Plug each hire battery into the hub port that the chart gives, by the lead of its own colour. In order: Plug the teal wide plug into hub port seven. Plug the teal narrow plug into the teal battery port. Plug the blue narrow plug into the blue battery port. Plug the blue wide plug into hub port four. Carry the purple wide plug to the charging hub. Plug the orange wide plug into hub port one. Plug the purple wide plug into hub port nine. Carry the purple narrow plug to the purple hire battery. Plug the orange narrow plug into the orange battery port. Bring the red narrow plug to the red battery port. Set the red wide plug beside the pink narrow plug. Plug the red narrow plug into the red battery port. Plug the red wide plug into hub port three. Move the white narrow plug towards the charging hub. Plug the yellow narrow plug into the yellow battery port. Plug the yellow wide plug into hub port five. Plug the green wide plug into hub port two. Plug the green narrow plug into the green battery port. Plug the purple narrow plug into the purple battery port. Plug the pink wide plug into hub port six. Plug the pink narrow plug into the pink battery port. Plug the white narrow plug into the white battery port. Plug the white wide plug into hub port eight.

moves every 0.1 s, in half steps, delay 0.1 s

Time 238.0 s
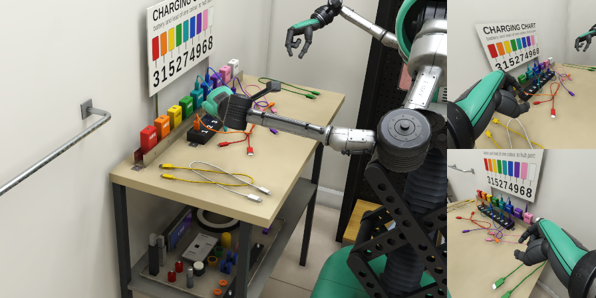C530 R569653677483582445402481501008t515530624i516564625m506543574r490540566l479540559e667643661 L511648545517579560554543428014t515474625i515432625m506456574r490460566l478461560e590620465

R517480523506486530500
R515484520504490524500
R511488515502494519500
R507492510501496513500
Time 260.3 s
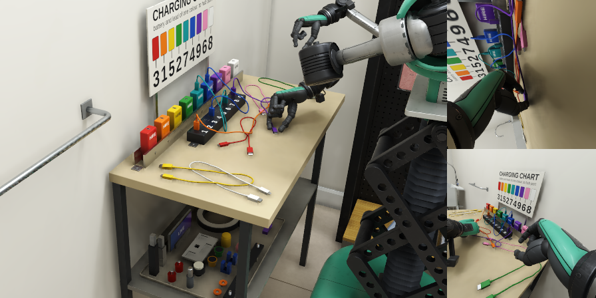C530 R573649682470579446410459490008t515530624i516564625m506543574r490540566l479540559e668644660 L547686602470562427592500462009t515469625i515435626m506456565r490458558l478460553e565617554

Lm500500505r500502503
Li500501500m500500505r500501503l500501504
Ll500500502
Lr500500502
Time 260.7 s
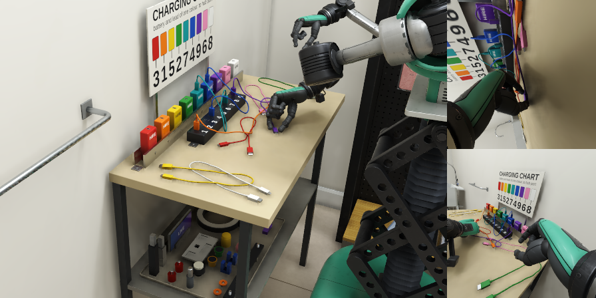C530 R573649682470579446410459490008t515530624i516564625m506543574r490540566l479540559e668644660 L547686602470562427592500462007t515469625i515437626m506456573r490461563l479461559e565617554

Lr500500502
Lr500499501
Lr500499501
L500504500
L500506500e507512497
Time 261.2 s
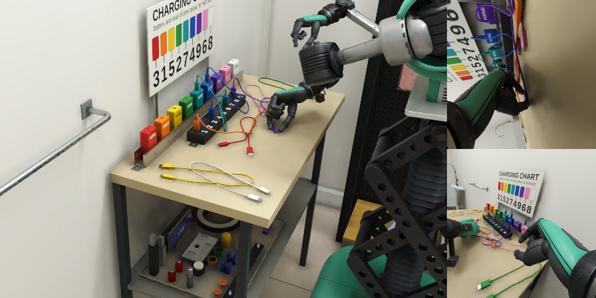C530 R573649682470579446410459490008t515530624i516564625m506543574r490540566l479540559e668644660 L547686602470562427592500462007t515469625i515437626m506456574r490460566l478461560e565617554

L500508500e508516494
L501510497e507516495
Lt501499499e505512496
hold
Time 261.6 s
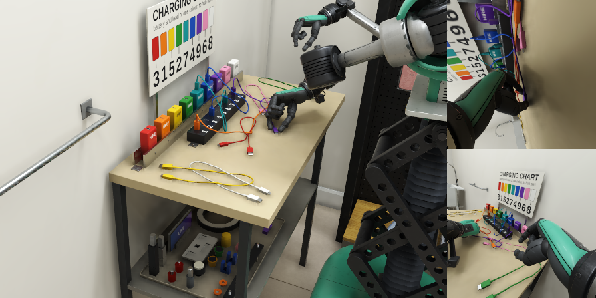C530 R573649682470579446410458490008t515530624i516564625m506543574r490540566l479540559e668644660 L547686602470562427593501462007t514469625i515437626m506456574r490460566l478461560e566620553

L499510498
Lt502500500
hold
Lt501498500i500503500
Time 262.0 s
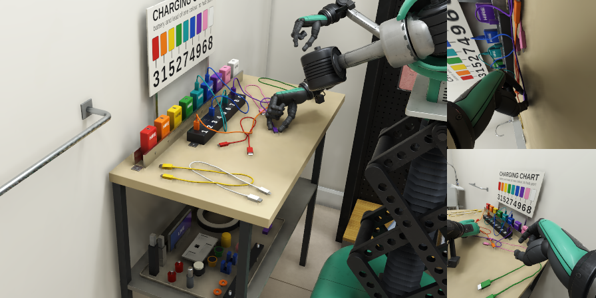C530 R573649682470579446410458490008t515530624i516564625m506543574r490540566l479540559e668644660 L547686603470562427593501462006t514469624i515438625m506456574r490460566l478461560e567620553

Lt501496500i501505500
hold
Lt501500500
Lt502491497i502511496m500500499r500500499l500500499
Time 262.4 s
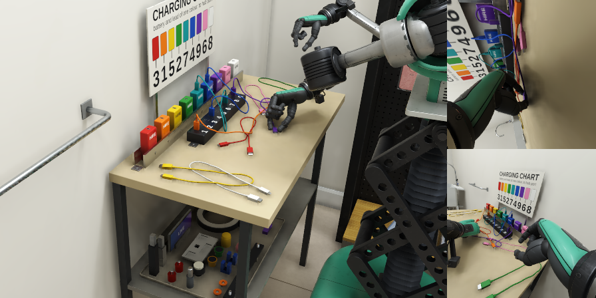C530 R573649682470579446410458490008t515530624i516564625m506543574r490540566l479540559e668644660 L547686603469562427593501462004t514467624i515439626m506456574r490460566l478461560e567620553

Lt503482494i504520492m500500497r500500497l501500497
L503508497t503475490i505528487
L505500496t503478491i505527488m500500497r500500497l501499497
L505490496m500500497r500500497l500500498
